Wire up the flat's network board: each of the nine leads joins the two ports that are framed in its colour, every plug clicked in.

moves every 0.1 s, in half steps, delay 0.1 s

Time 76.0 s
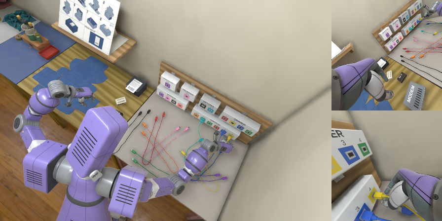C560 R632791367543562566584500446004t515533624i515561625m506543574r490540566e540780295 L411748400501600500423501437015t515475624i515432625m506457575r490460567e339747361

Rt500503500i501495500
Rt500503500i501495500
Rt500503500i500495500
Rt500504499i500495498
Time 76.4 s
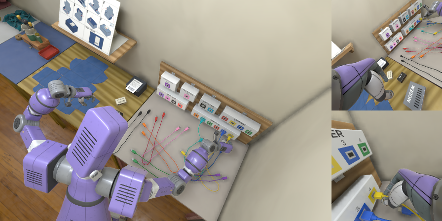C560 R632791367543562566584500446000t515536624i516556626m506543574r490540566e540780295 L411748400501600500423501437015t515475624i515432625m506457575r490460567e339747361

Rt502514495i503485494m500500498r500500498
Rt503526489i505475487m500500497r500500497
Rt503528488i505472486r500500497
R500500503m501500497r500500497
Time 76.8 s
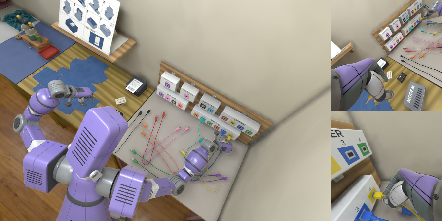C560 R632791367543562566584500446000t515538624i517554625m506543571r490540563e540780295 L411748400501600500423501437015t515475624i515432625m506457575r490460567e339747361

Rt503527488m501500497r500500497
Rm500500497r500500497
Rm500500497r500501497
hold
R501500502m500500497r500501498
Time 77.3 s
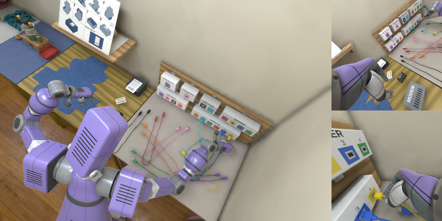C560 R632791367543562566584500446000t515538624i517554625m507543567r490541558e540780295 L411748400501600500423501437015t515475624i515432625m506457575r490460567e339747361

R503500500
R504500505m500500497r500501498e504492499
R504500509
R504498512
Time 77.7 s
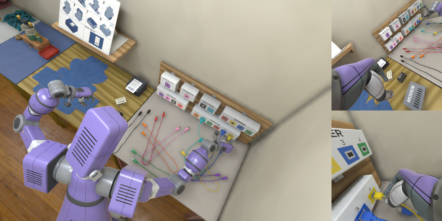C560 R632791367543562566584500446000t514538624i517554625m507544564r490542557e541780295 L411748400501600500423501437015t515475624i515432625m506457575r490460567e339747361

R505500514m500501499r500501499
R506500518
R506500521
hold
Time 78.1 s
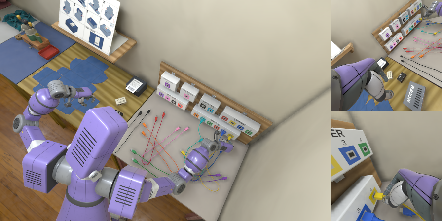C560 R633791367543562566584500445000t512538624i516554625m507545563r490543555e541779296 L411748400501600500423501437015t515475624i515432625m506457575r490460567e339746361

hold
hold
hold
hold
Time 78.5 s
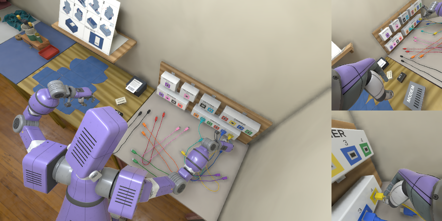C560 R633791368543562566584500445000t512538624i516554625m507545563r490543555e541778297 L411748400501600500423501437015t515475624i515432625m506457575r490460567e339746361

hold
R504502515
hold
R502502516
